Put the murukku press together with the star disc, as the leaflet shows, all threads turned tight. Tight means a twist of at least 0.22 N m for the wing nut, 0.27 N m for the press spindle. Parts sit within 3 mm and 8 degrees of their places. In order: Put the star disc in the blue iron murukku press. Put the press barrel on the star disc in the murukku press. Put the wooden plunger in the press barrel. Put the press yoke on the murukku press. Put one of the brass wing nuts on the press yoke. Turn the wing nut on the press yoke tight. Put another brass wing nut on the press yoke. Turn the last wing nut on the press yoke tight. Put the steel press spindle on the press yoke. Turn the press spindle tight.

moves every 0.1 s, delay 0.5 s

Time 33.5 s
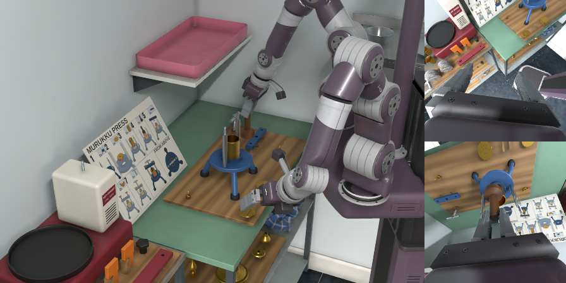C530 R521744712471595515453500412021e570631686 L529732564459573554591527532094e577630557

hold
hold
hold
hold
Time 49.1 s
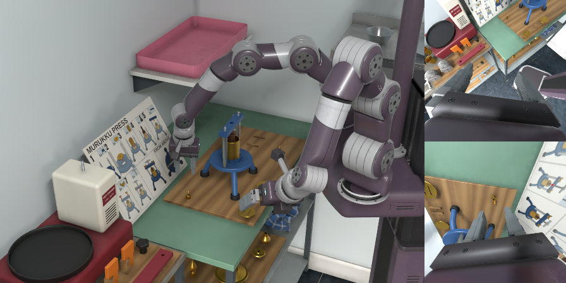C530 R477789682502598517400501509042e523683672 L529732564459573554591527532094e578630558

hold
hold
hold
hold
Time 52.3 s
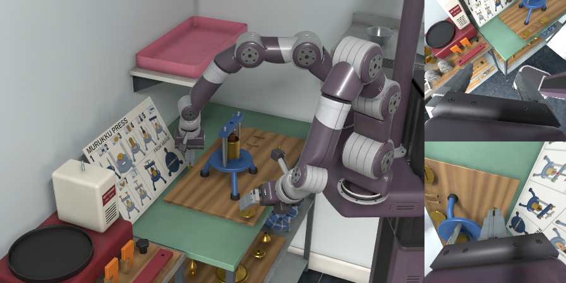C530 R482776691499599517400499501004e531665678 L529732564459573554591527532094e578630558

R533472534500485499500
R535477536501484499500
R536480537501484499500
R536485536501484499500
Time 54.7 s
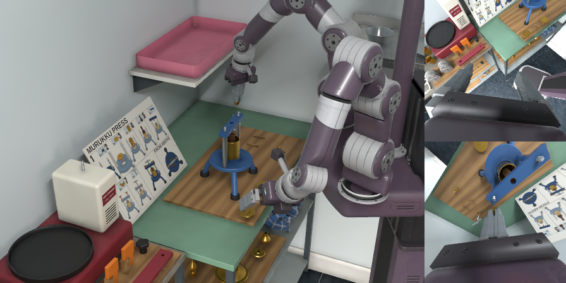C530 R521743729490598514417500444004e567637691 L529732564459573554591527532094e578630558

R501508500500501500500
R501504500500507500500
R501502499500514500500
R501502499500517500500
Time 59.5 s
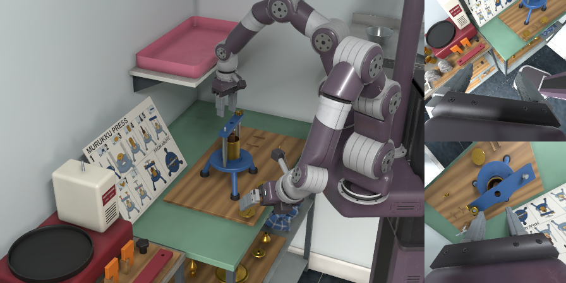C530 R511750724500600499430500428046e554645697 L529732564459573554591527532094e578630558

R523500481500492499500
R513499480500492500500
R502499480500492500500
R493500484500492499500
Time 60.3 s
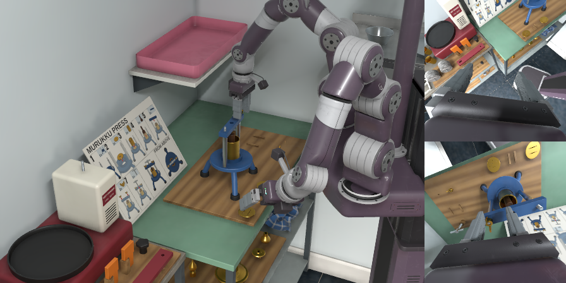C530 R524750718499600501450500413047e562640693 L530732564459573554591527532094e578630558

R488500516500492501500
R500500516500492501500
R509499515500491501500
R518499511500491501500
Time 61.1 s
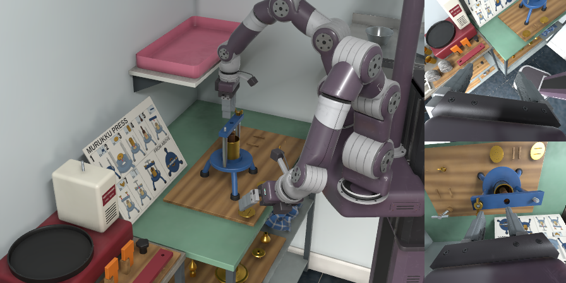C530 R514750723500600499473499404046e556644697 L529732564459573554591527532094e578630558

R508499482500492500500
R499500482500492499500
R491500486500492499500
R483499492500492500500
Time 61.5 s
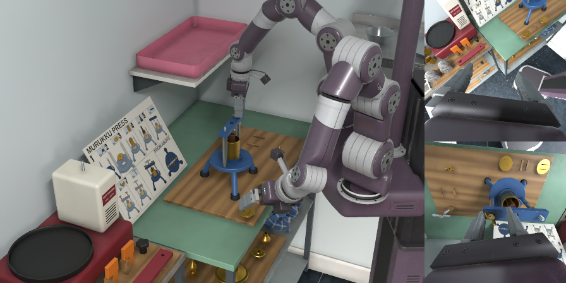C530 R526751723500600500485500401047e563641695 L529732564459573554591527532094e578630558

R475499497500492500500
R475499504500492500500
R483500511500492501500
R494500515500492501500
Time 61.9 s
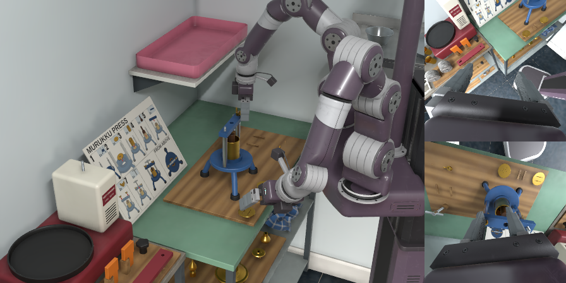C530 R526751716500600500498500400047e563640692 L529732564459573554591527532094e578630558

R503499517500492501500
R513499516500492501500
R525499514500492500500
R522499512501493500500
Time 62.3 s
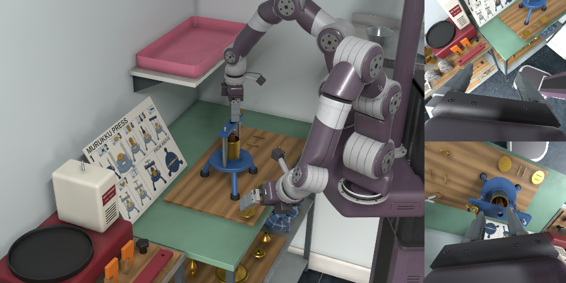C530 R517751717501600500510500400046e558642694 L529732564459573554591527532094e578630558

R507499510
R495499507
R495499503
hold
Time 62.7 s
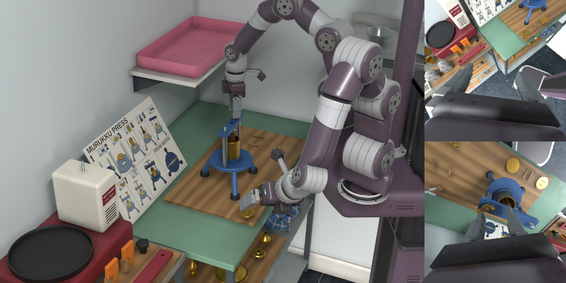C530 R521751724500600499522500403046e560642697 L529732564459573554591527532094e578630558

hold
hold
R501499500500500500460
R501499500500500500460
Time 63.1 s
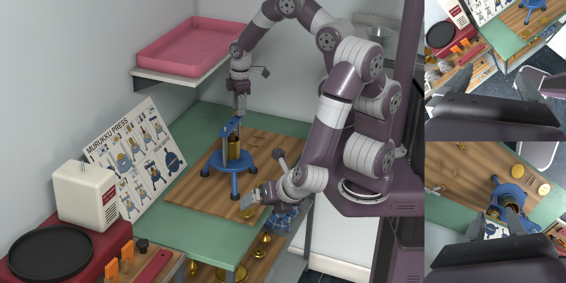C530 R522751727500600500525500403046e560642698 L529732564459573554591527532094e578630558

R501500500500500500468
hold
R501500499500512500500
R501500499500533500500
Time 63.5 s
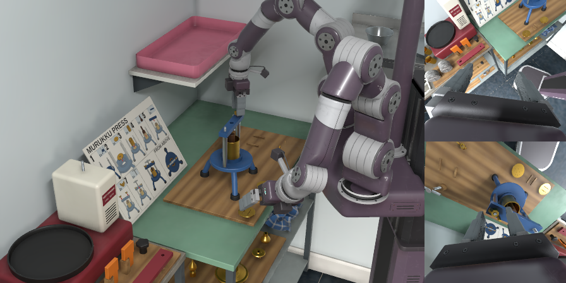C530 R522750727500600500525500403033e560642698 L529732564459573554591527532094e578630558

R501500499499546500500
R501500499499549501500
R501500499500548501500
R501500499500545501500
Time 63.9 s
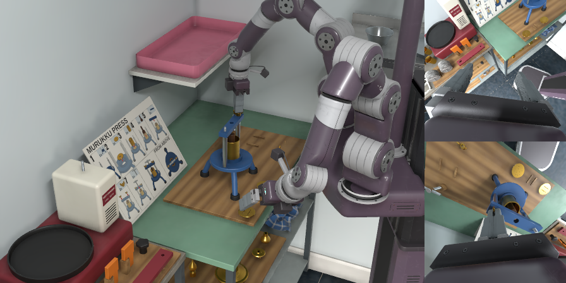C530 R522750727500600500518500402004e560642698 L529732564459573554591527532094e578630558

R501499499500543501500
R501499499500541501500
R501499499500539501500
R501499499500537501500
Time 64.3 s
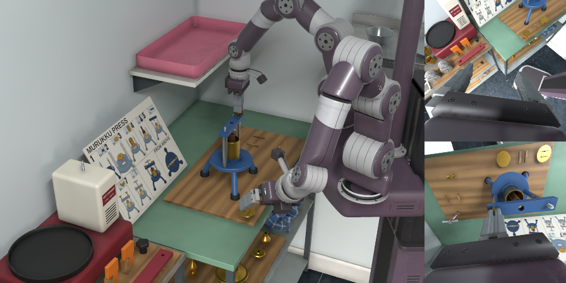C530 R522750727500600500449500414004e560642698 L529732564459573554591527532094e578630558

R501499499500535501500
R501499499500533500500
R501499499500525500500
R501499499500513501500
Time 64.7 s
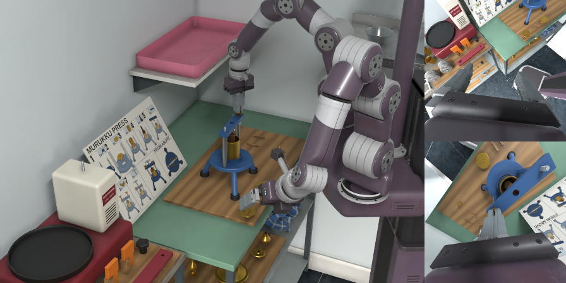C530 R522751727500600500406500467004e560642698 L529732564459573554591527532094e578630558

hold
hold
R501499499500502500527
hold
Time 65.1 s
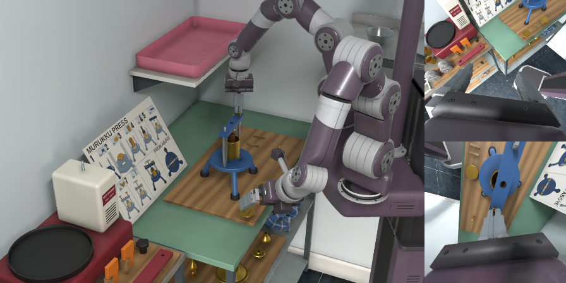C530 R522751727501600500400501504004e560642698 L529732564459573554591527532094e578630558

hold
hold
R501498500
R503488501501501500500
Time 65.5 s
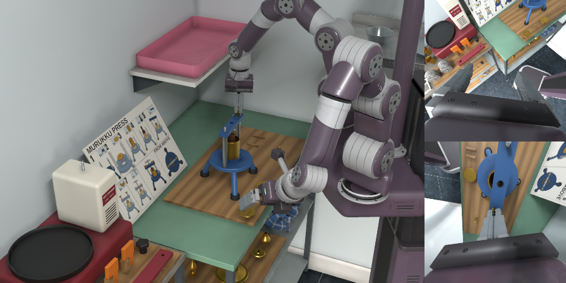C530 R522751727500600500400500507009e560642698 L529732564459573554591527532094e578630558

R507480502502502502500
R521491506507504506500
R536508511512507509500
R541519515513508510500
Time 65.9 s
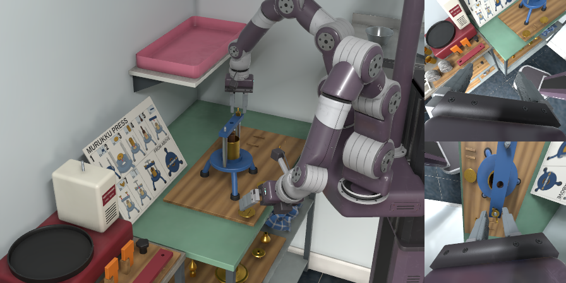C530 R522750727500600500400500508032e560642698 L529732564459573554591527532094e578630558

R540525517511508509500
R537530519508508506500
R532534521505508502500
R528537523502508499500
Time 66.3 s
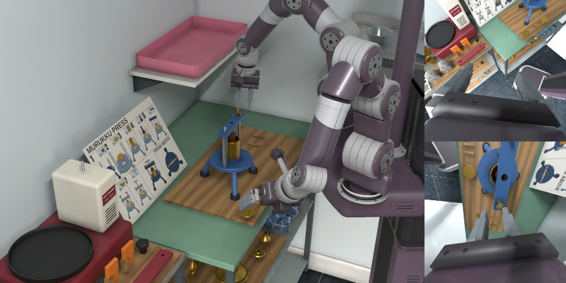C530 R530748730492599511401491514032e569638694 L529732564459573554591527532094e577630558

R525539524499508496500
R522540525497507493500
R519541526497506492500
R517542526497506492500
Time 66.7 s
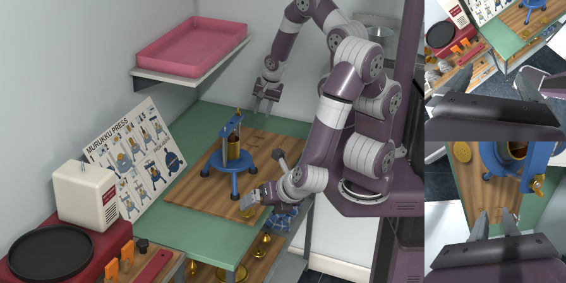C530 R546761737485596523405479524032e574644698 L530732564459573554591527532094e578630558

R516542524497506492500
R514542520498505493500
R510541516499503495500
R507533510500502497500
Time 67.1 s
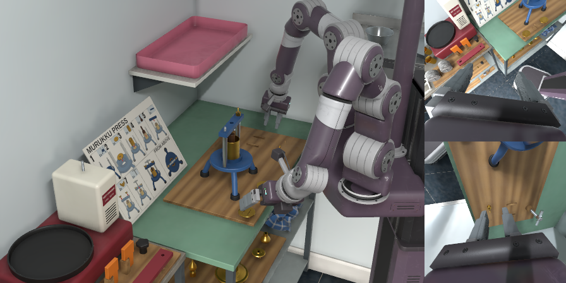C530 R555779748495598520407488534032e573660710 L529732564459573554591527532094e578630558

R504523505
R502512502
hold
hold
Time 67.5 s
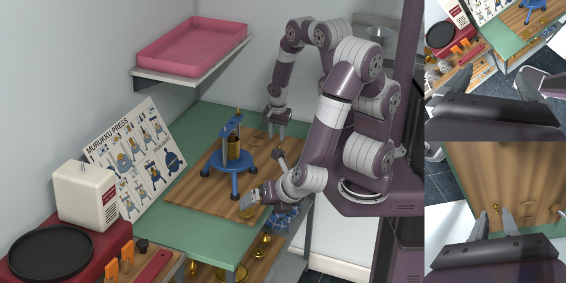C530 R561798757506599515409499541032e571678721 L529732564459573554591527532094e578630558

hold
hold
hold
hold
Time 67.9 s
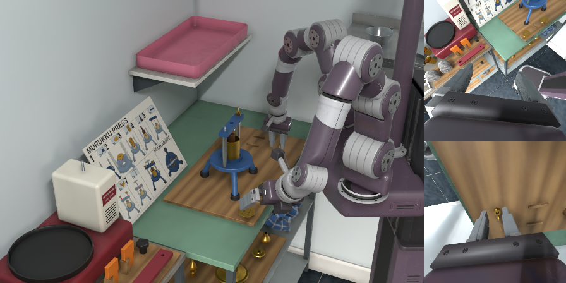C530 R562804758507599516409500542032e571685722 L529732564459573554591527532094e578630558

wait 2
R502507506500500500490
R504514512
R504515511
R502512508
R501506504
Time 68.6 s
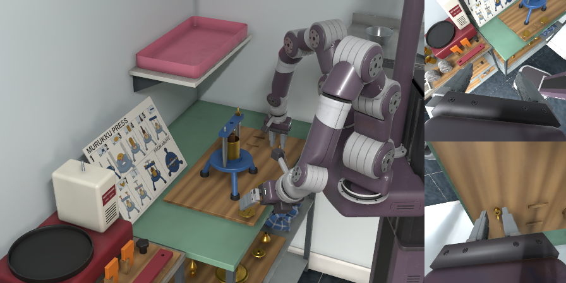C530 R562804758507598516409500542032e571685722 L529732564459573554591527532094e578630558

R501501500
hold
hold
hold
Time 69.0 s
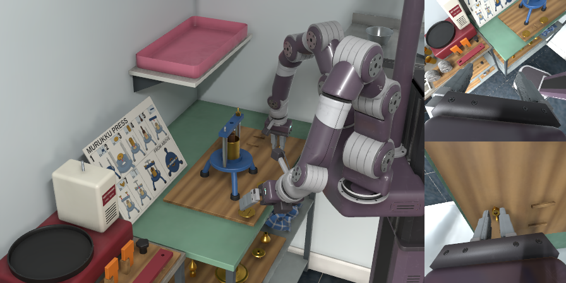C530 R563811763507599515409500542022e571691726 L529732564459573554591527532094e578630558

hold
R500499500500500500478
hold
hold
